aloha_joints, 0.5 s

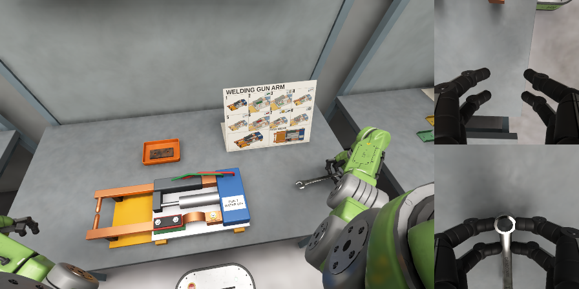R joints 48 21 36 26 149 103 -85, 426 -570 29, -2 5 -100, -100 -9 1, 18, tips 19 -18 130, 18 16 130, -18 12 130, -18 -14 130. L joints 57 -16 66 63 60 -148 4, 304 531 166, 0 0 -100, -100 -1 0, 45, tips 19 31 146, 18 -31 146, -18 -31 147, -18 31 146. Torso joints 822. Base. Head -9 54. Camera 105 -12 826, 57 -9 -81, -15 -99 0
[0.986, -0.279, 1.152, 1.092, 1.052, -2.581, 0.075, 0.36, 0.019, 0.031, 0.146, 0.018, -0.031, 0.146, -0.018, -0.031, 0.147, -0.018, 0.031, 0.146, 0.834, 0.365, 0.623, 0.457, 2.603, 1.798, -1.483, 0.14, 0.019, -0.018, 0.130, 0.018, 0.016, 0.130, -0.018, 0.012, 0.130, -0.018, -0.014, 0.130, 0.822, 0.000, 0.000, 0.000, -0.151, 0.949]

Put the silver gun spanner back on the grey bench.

[0.987, -0.279, 1.151, 1.093, 1.051, -2.580, 0.075, 0.36, 0.019, 0.031, 0.146, 0.018, -0.032, 0.146, -0.018, -0.031, 0.147, -0.018, 0.031, 0.146, 0.834, 0.454, 0.444, 0.427, 2.681, 1.620, -1.407, 0.02, 0.019, -0.010, 0.126, 0.019, 0.003, 0.122, -0.017, 0.000, 0.123, -0.017, -0.001, 0.123, 0.822, 0.000, 0.000, 0.000, -0.151, 0.949]
